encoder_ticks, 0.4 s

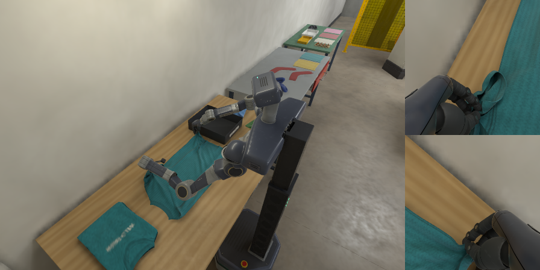R joints 43 76 -104 77 46 -48 54, 616 -221 871, 1 -3 -100, 100 0 1, 0, tips 20 52 120, 26 59 127, 5 39 118, -10 43 56, -22 41 51. L joints 32 52 -44 47 61 -64 -50, 643 249 845, 0 0 -100, -74 67 0, 0, tips 17 -46 122, 25 -56 126, 5 -46 121, -10 -43 56, -22 -42 51. Torso joints 610. Base. Camera -198 873 1987, 44 -63 -64, -82 -57 0
2535,2911,861,2927,2574,1507,2664,0,20,52,120,26,59,127,5,39,118,-10,43,56,-22,41,51,2410,2642,1551,2587,2739,1315,1480,0,17,-46,122,25,-56,126,5,-46,121,-10,-43,56,-22,-42,51,610,0,0,2048

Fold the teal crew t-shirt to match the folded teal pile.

2535,2911,861,2927,2574,1507,2664,0,21,78,103,18,33,116,5,37,116,-11,43,56,-21,41,51,2401,2676,1560,2579,2733,1299,1516,0,18,-65,112,21,-41,119,5,-43,119,-10,-44,55,-21,-41,51,610,0,0,2048
